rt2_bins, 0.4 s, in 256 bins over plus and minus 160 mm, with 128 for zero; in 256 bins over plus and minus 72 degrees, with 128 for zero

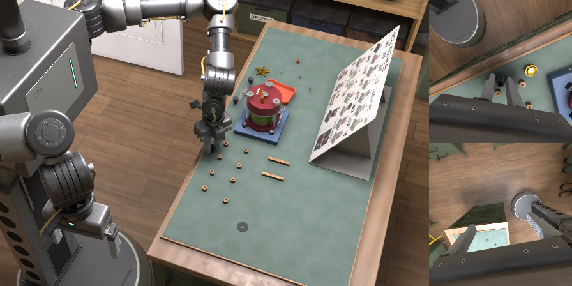R 440 -371 458, 0 0 -100, -99 -10 0, 110. L 443 288 35, 0 0 -100, 60 80 0, 24. Base. Camera 868 -813 1418, -23 61 -76, 93 37 2

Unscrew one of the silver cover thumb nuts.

0 128 128 128 128 128 128 0 130 131 167 128 128 121 193 128 128 128
